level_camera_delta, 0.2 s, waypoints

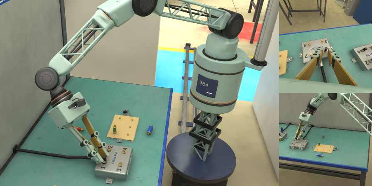R -108 820 866, 59 72 -37, -53 0 -85, 22. Base. Camera 1771, 3 53 85, 100 -5 0

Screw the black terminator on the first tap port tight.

R506494496517500526500 B500500500
